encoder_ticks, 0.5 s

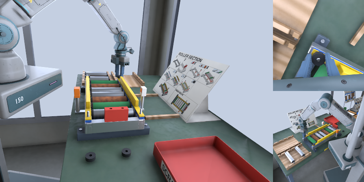R joints -63 46 -18 94 19 42 161, 411 429 94, 0 0 -100, 82 -57 0, 28. Torso joints 570. Base. Camera 601 -544 367, -7 94 -34, 99 11 9
1330,2575,1845,3120,2266,2528,3876,28,570,0,0,2048

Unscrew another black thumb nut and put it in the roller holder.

1387,2565,1928,3119,2179,2517,3599,22,570,0,0,2048
